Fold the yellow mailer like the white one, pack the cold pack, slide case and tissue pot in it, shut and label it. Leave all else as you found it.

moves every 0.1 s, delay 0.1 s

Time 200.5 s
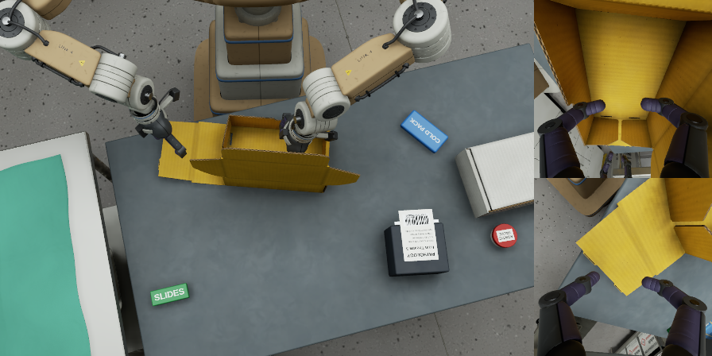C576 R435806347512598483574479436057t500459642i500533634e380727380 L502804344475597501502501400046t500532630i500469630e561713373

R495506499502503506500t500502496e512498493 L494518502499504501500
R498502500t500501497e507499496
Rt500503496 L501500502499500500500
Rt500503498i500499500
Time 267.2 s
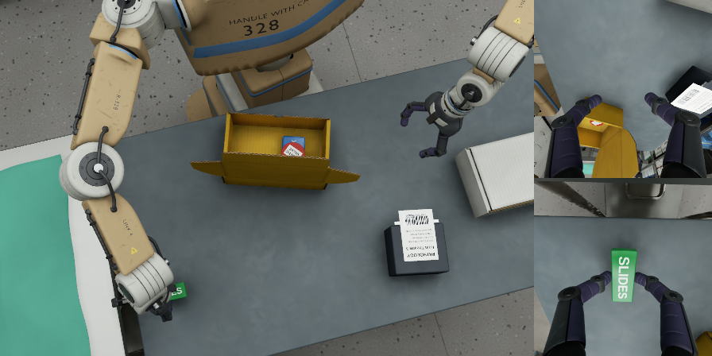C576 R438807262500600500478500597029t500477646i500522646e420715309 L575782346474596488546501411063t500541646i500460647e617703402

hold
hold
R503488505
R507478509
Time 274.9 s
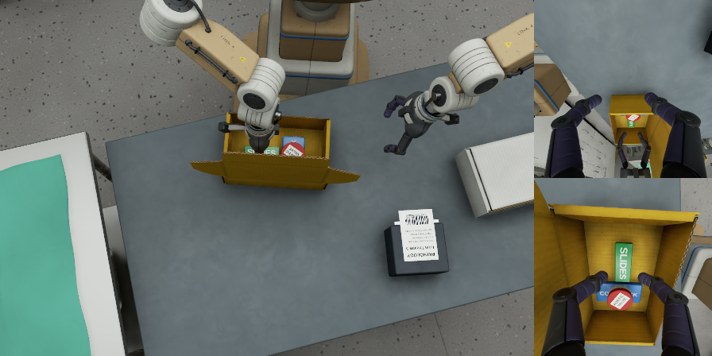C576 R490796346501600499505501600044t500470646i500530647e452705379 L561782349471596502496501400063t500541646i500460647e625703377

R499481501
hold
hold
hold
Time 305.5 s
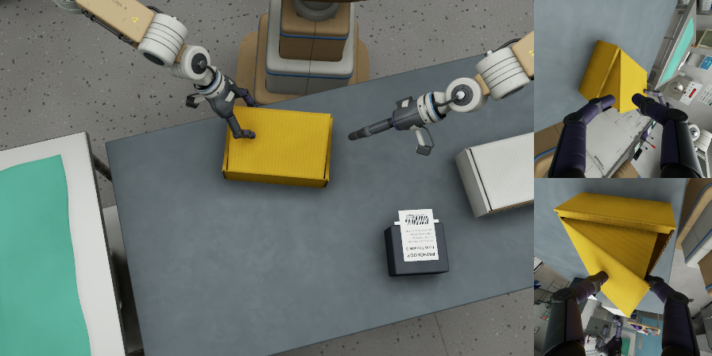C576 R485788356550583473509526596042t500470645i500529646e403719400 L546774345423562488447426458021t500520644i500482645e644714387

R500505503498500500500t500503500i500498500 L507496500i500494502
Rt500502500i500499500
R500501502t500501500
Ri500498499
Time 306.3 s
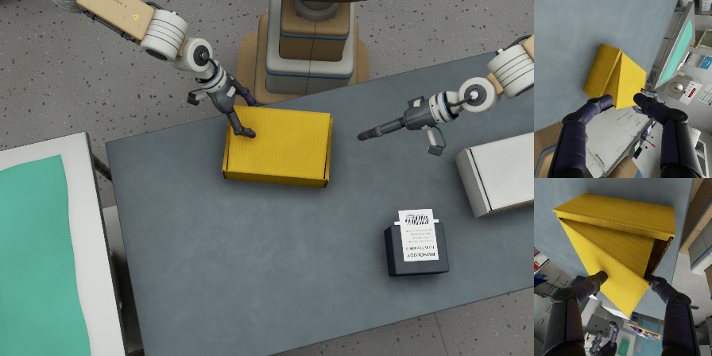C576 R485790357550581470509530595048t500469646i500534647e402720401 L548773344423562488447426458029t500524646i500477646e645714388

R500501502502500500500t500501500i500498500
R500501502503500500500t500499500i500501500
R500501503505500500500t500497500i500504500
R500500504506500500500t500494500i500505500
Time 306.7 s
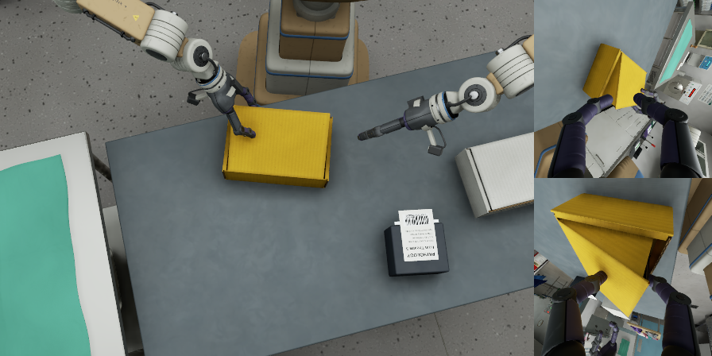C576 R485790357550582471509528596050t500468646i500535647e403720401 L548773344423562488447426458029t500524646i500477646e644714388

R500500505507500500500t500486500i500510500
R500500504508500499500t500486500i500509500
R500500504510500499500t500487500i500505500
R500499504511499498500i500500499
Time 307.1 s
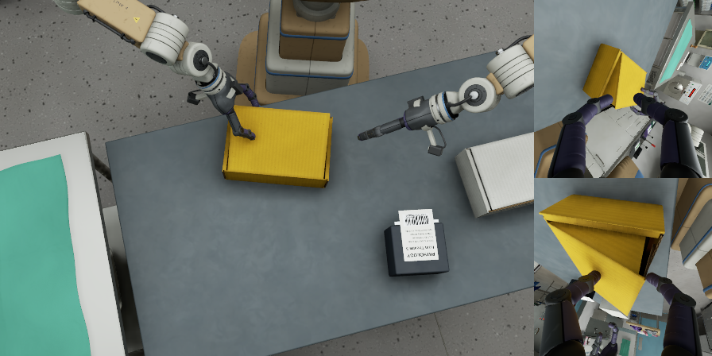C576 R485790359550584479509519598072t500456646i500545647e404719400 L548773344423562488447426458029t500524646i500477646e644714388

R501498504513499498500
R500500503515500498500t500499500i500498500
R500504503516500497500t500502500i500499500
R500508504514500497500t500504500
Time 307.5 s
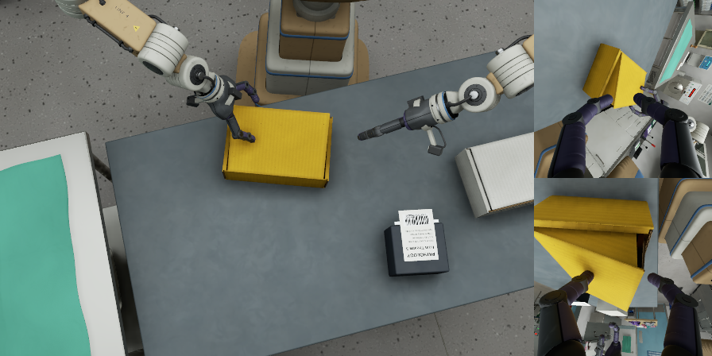C576 R485790360553585494509501600079t500449646i500545646e406718397 L548773344423562488447426458029t500524646i500477646e645714388

R500511504509500498500t500505500
R500512504505500499500t500507500
R500508504t500508500
Rt500507500
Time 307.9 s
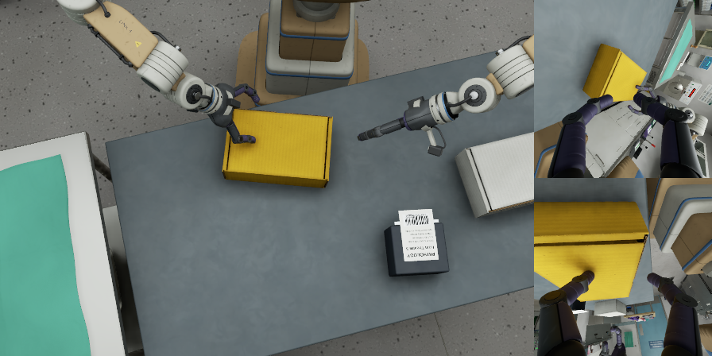C576 R486794361556583506509487599077t500450645i500544647e409721395 L548773344423562488447426458029t500524646i500477646e645714388

R500497503t500507501
R498489503t500506501
R494478502t500502501
R490471502t500498500
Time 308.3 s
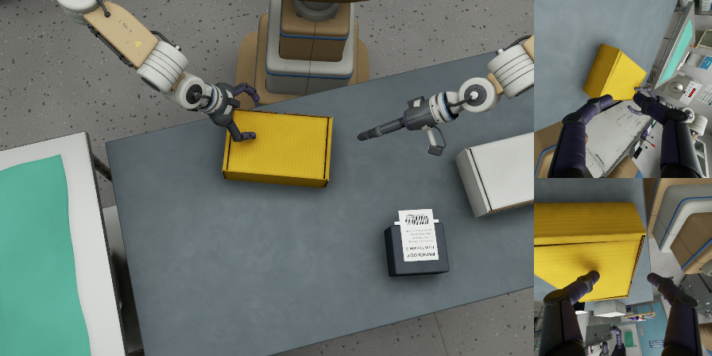C576 R485791361556583506509486599069t500458646i500544647e408719396 L548773344423562488447426458029t500524646i500477646e645714388

R489471502
R491476502
R495486502t500499500
hold
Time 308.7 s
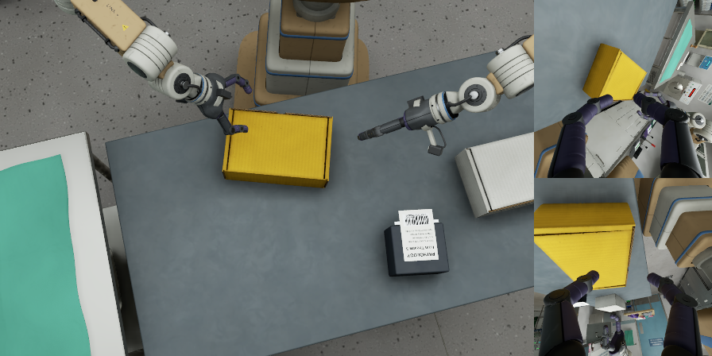C576 R481781362556583506509486599071t500456646i500544647e405714398 L548773344423562488447426458029t500524646i500477646e645714388

hold
hold
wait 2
R499499502
hold
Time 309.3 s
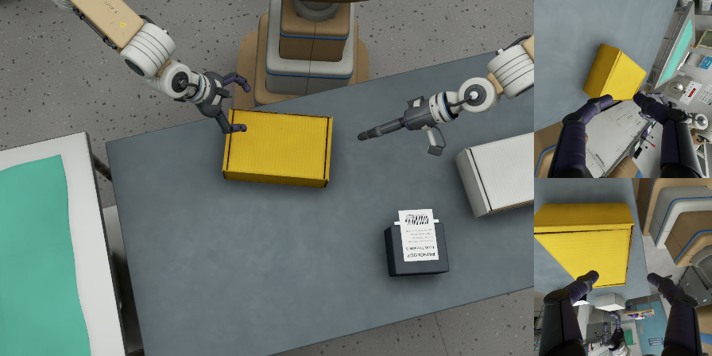C576 R481780362556583507509486599072t500456646i500544647e405714398 L548773344423562488447426458029t500524646i500477646e645714388

hold
L501499501501499500500t500499500i500501500
L505501498506495502500t500497499i500504499
L510503494512490503500t500490497i500513496
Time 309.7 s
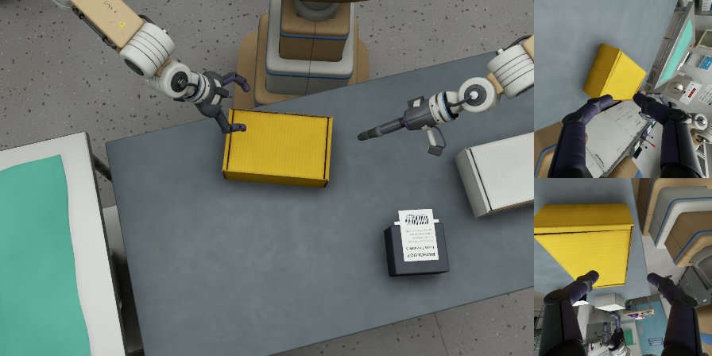C576 R480780362556583507509486599072t500456646i500544647e405714398 L548773344423562488447426457029t500524646i500477646e645714388

L516506489520483505500t500496499i500505499
L522508485527478507500t500491497i500512496
L525509483531475508500t500504502i500495503
L525509483532474508500
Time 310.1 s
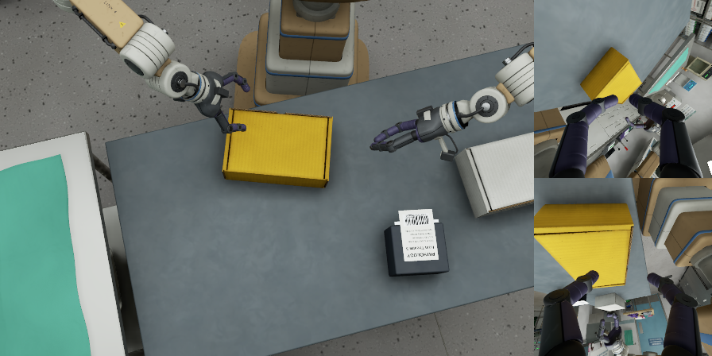C576 R480780362556583507509486599072t500456646i500544647e405714398 L556776338421560487470444423011t500515644i500488644e647718391

L525510483532475508500i500492503
L525510483533475509500e499509500
L525510483533475509500
L525510482533475509500
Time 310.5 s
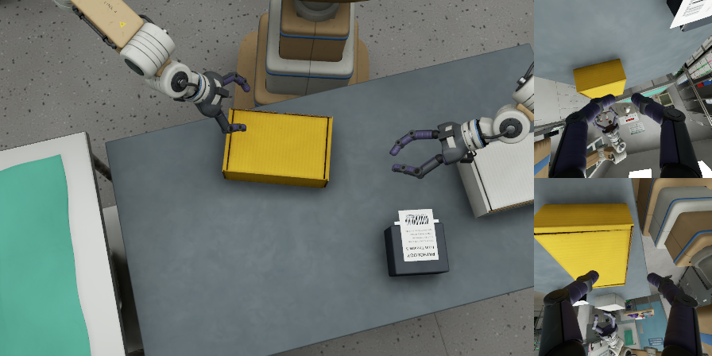C576 R480780362556583507509486599072t500456646i500544647e405714398 L566780331419556485504480402023t500520646i500481647e648722392

L525509483533476509500
L524509484533477509500
L524509483533477509500
L525510482534477509500
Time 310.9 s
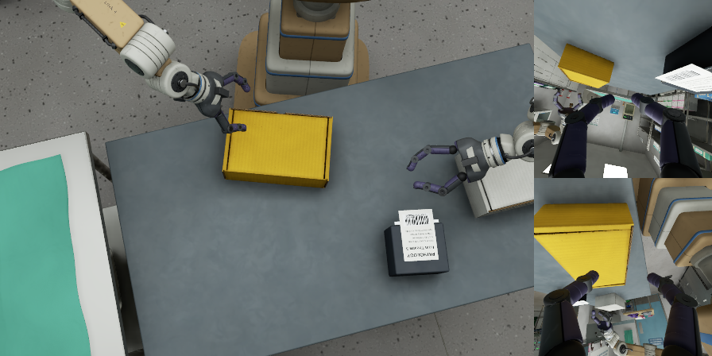C576 R480780362556583507509486599072t500456646i500544647e405714399 L577785324417553483537531413024t500521646i500480647e646727391

L525510483534478510500
L524510483534478510500
L523510483533479510500
L523509484531480509500e454515477
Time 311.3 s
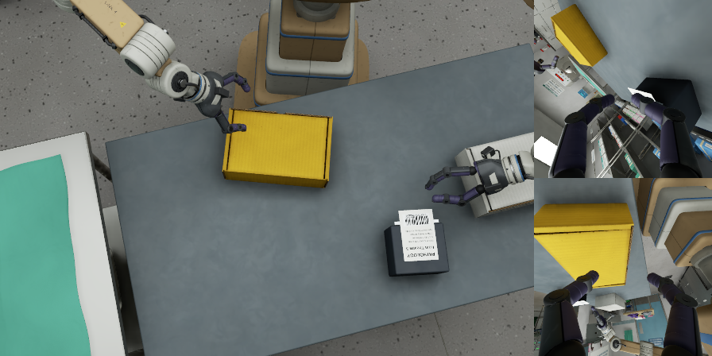C576 R480780362555583507509486599072t500456646i500544647e405714399 L588790315415549482552573456024t500521646i500480647e638731385

L518505487524484507500e461519485
L513502492518489505500
L507501498510494502500
hold
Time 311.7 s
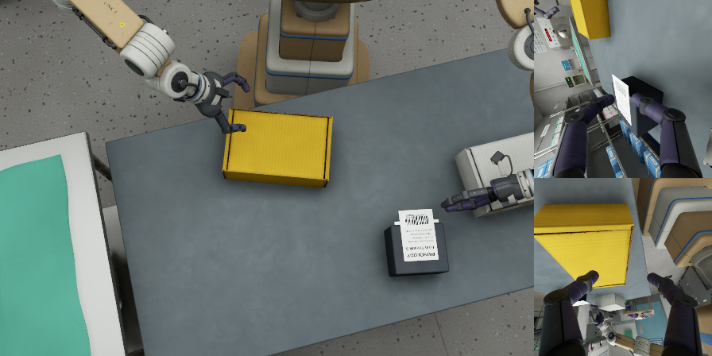C576 R480781362556583507509486599072t500456646i500544647e405714399 L596793309414547480547588502024t500521646i500480647e622740378

hold
L499498503
L498499503
L492502502e501500501
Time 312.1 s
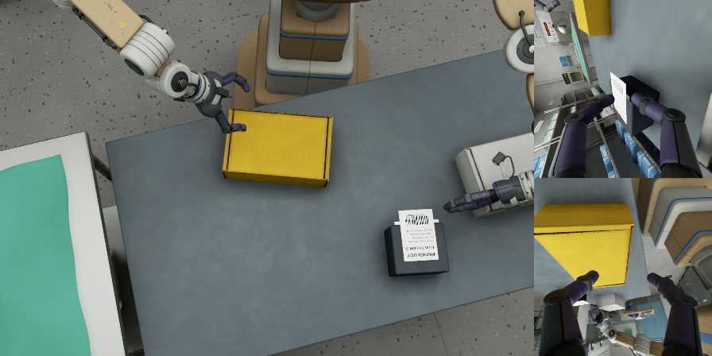C576 R480780362556583507509486599072t500456646i500544647e405714399 L597793309414547480547588503024t500521646i500480647e622740378

L485506500500499500500e502500502
L480509499500498500500e497503500
L478510499
L482507499499499500500
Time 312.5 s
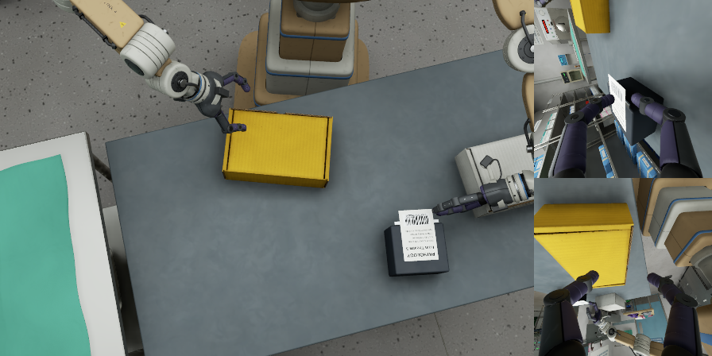C576 R480780362556583507509486599072t500456646i500544647e405714399 L590797307414547478547588504024t500521646i500480647e622740379

L487504500
hold
hold
L499498504
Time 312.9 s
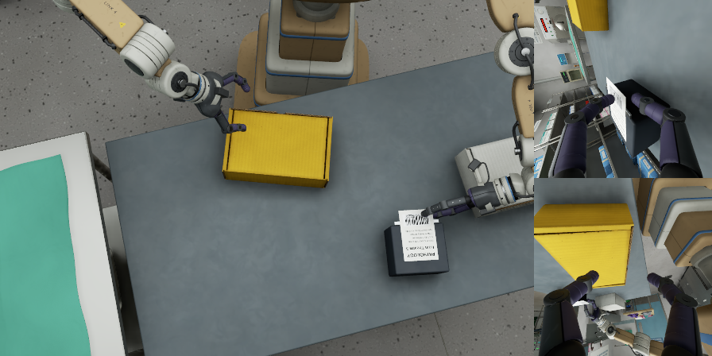C576 R480780362556583507509486599072t500456646i500544647e405714399 L586800306414547477547588504024t500521646i500480647e619742378

hold
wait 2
Lt500495500i500505500
hold
Lt500495500i500505500
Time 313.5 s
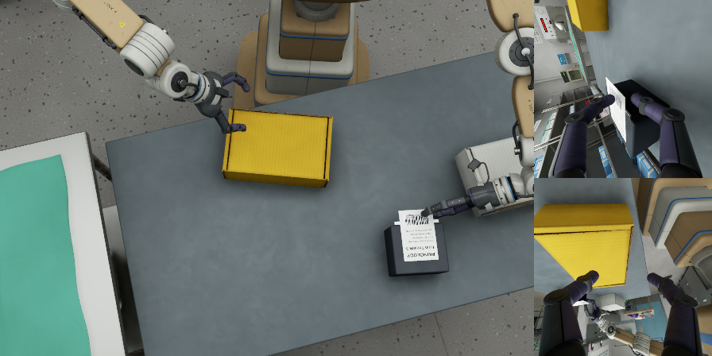C576 R480780362556583507509486599072t500456646i500544647e405714399 L586800306414546477547588504020t500518646i500482647e619742378

Lt500495500i500505500
Lt500495500i500505500
Lt500495500i500505500
Lt500495500i500505500
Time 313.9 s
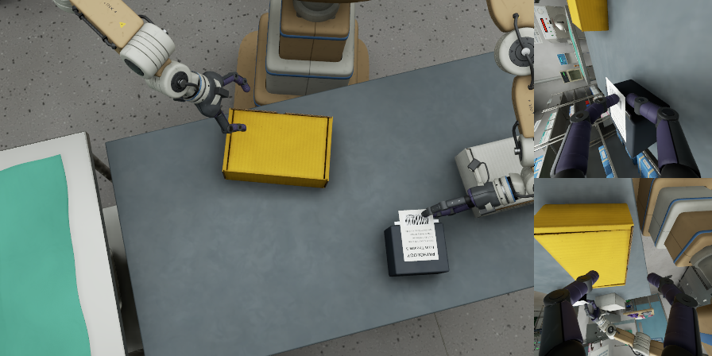C576 R480780362556583507509486599072t500456646i500544647e405714399 L586800306414546477547588504008t500512646i500488647e619742378

Lt500495500i500506500
Lt500495500i500500499
Lt500498498i500506497
Lt500496497i500510495
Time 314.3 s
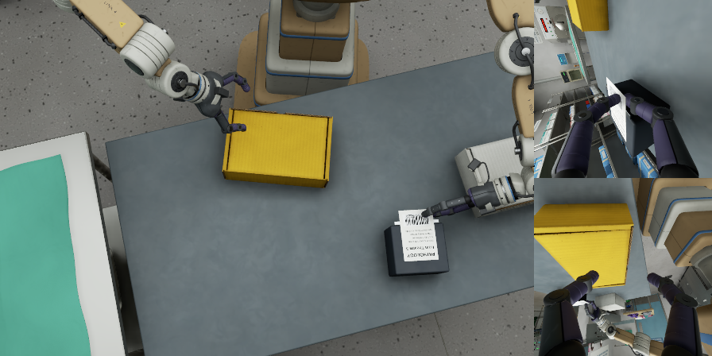C576 R480780362556583507509486599072t500456646i500544647e405714399 L586800306414546477547588504001t500507646i500489647e619742378

Lt500495497i500513495
Lt500494497i500513495
Lt500493498i500513495
Lt500493497i500514494
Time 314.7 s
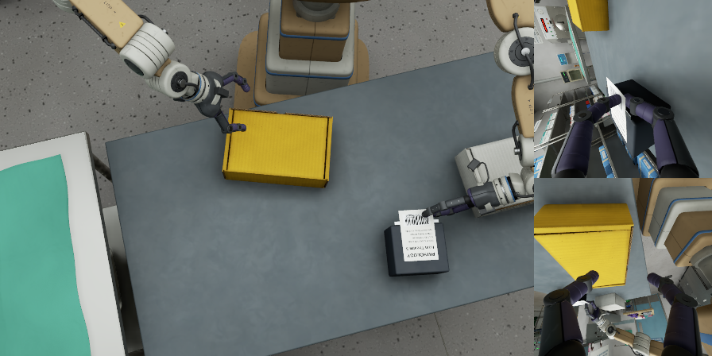C576 R480780362556583507509486599072t500456646i500544647e405714399 L586800306414546477547588504000t500506645i500491646e619742378

Lt500492497i500515494
Lt500492496i500517492
Lt500491496i500518492
L500496504500499500500t500491495i500520490
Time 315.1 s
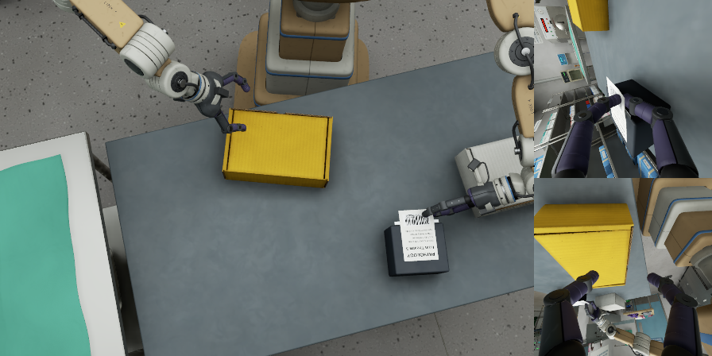C576 R480780362556583507509486599072t500456646i500544647e405714399 L586800306414546477547588504000t500505645i500491646e619742378

R500498501 L500493508t500490495i500521490
L499487513t500490494i500521489
L500480516t500488494i500521489
L500470515500501500500i500522488
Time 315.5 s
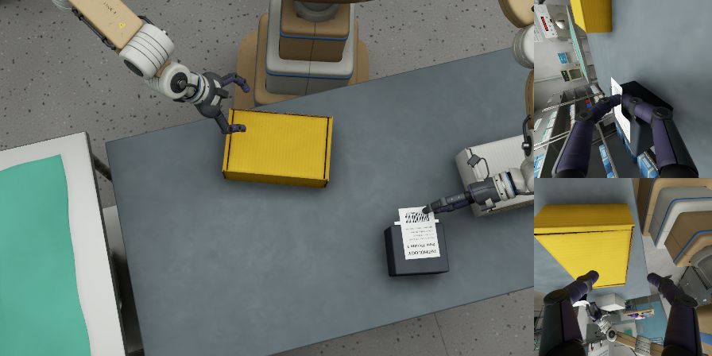C576 R480780362556583507509486599072t500456646i500544647e405714399 L585796309414546476547588504000t500504644i500493646e627738380

L499464512t500487493i500523487
L498464507t500486493i500524487
L499467502t500486492i500525485
L499475500t500485492i500526485
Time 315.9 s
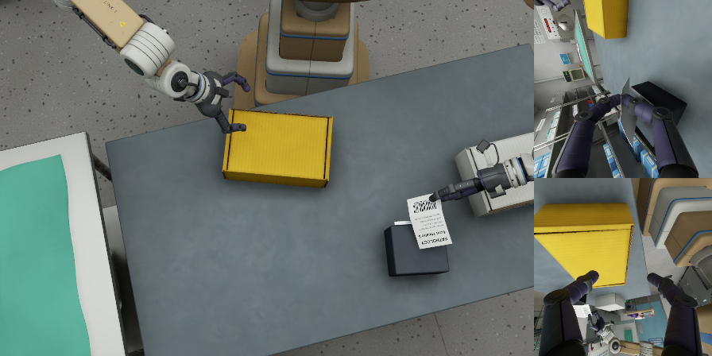C576 R480780362556583507509486599072t500456646i500544647e405714399 L585781312414546477547588504000t500504644i500493646e640729386

L499487500t500484491i500527484
Li500528483
L499498502t500483490i500529482
hold
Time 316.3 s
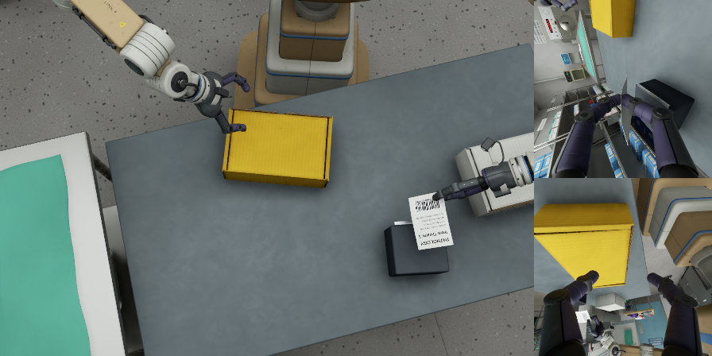C576 R480780362556583507509486599072t500456646i500544646e405714398 L585778311414546477547588504000t500504644i500493646e640727386

hold
hold
Li500530481
L499499502
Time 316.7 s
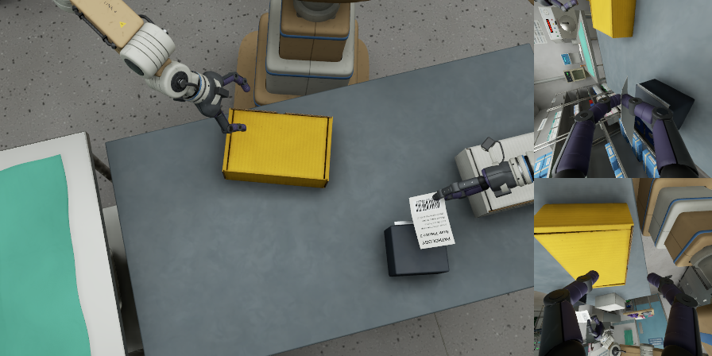C576 R480780362556583507509486599072t500456646i500544647e405714399 L585778311414546477547588504000t500504644i500493646e641727386

hold
hold
L499498502
hold
R500499501t500506500i500494500 L498498503
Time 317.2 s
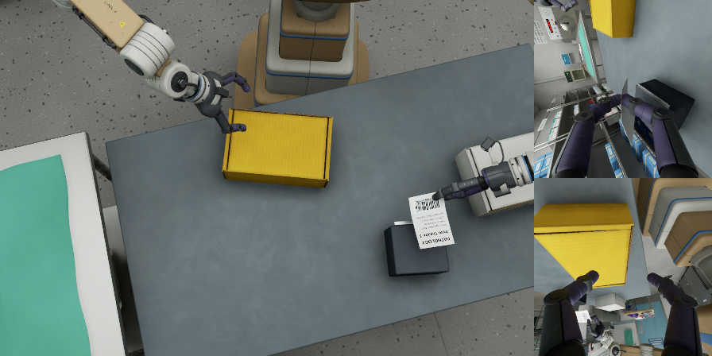C576 R480780362556583507509486599072t500456646i500544647e405714399 L585778312414546477547588504000t500504644i500493646e640727386

R500499499t500512500i500488500 L490499507500501499500
R501498497499500501500t500512500i500488500 L481499512
R501498493498500503500t500512500i500488500 L469499519500502500500
R502497491498500503500t500512500i500488500e512491492 L461499524500502500500
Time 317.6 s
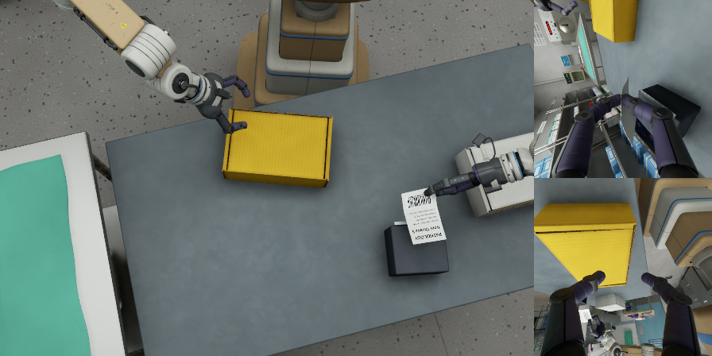C576 R481780360554584506509488599048t500468646i500533647e406713397 L578778316414547479547588503000t500504644i500493646e643729388

R503497490498500503500t500512500i500488500e512490491 L456499527500503500500
R502497489498500504500t500506500i500489500e513493490 L455499528500503500500
R502497489498499504500t500505500i500495500 L454500528500503500500
R502496489497499503500t500501500i500499500 L454498528500503500500
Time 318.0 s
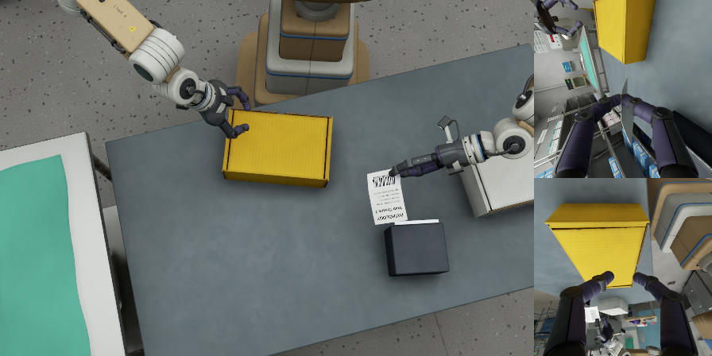C576 R482780355550587504509490599026t500479646i500521647e410710394 L561779326414547482548588502000t500504644i500493646e644732390

R502498489497500503500t500507498i500493498 L454499528500503500500
R502498489498500504500t500501500i500499500 L454500528500503500500
R502497489498500504500t500505499i500492498 L455499527499503500500
R503496489497500504500t500498501i500501501 L455499527500503500500
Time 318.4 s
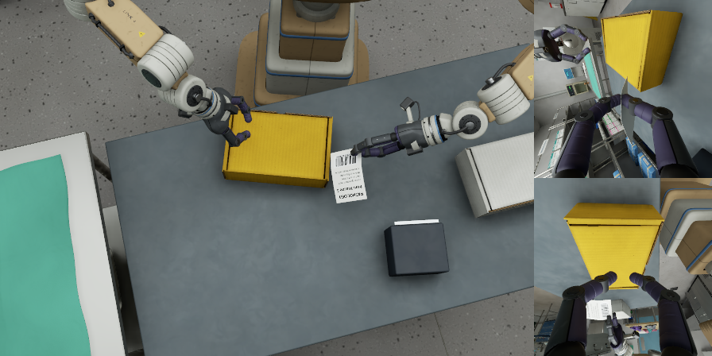C576 R482779350545589502509494599018t500483645i500517646e415708391 L541779337413548486548588500000t500504644i500493646e641737389

R503497490497500504500 L454499528500503500500
R502498490498500504500 L454500528500503500500
R502497489498500503500 L455500527500503500500
R502497490498500503500 L458499525500503500500e472504487
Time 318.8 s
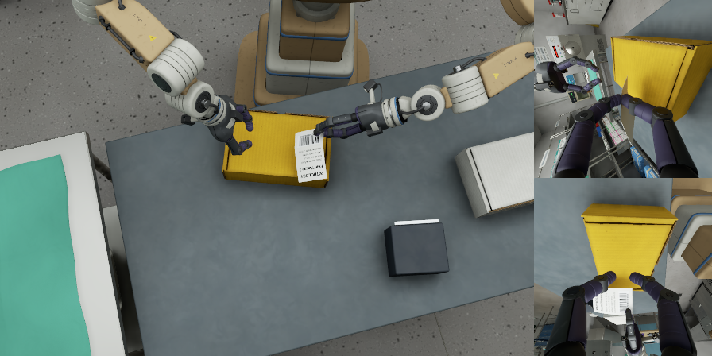C576 R483778345541591499509497600019t500482646i500518647e420706388 L521780348413548489548588498000t500504644i500493646e632741384

R502497492498500503500 L466499521e476503490
R502498495 L477499515499501500500
R502499498499500501500 L488499510
hold
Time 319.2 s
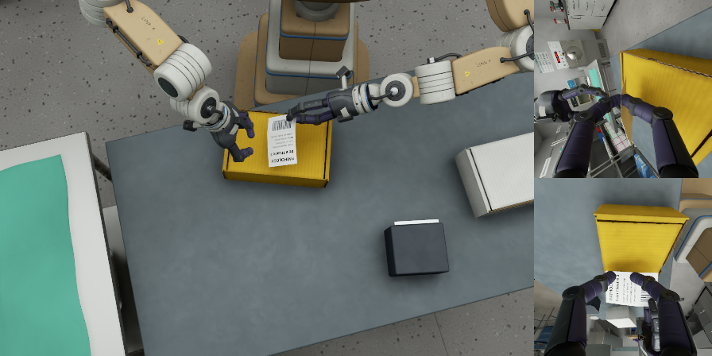C576 R484778341538593497509499600020t500481646i500518647e424704386 L508780356413548492548588496000t500504644i500493646e622744380

hold
R500498502
hold
hold
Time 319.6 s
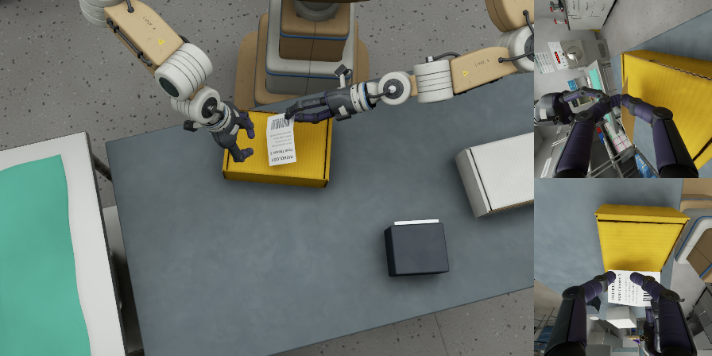C576 R484778341537593497509500600020t500481646i500518647e424704386 L507780356413548491548588496000t500504644i500493646e622744380

L501499500
hold
hold
L501499501
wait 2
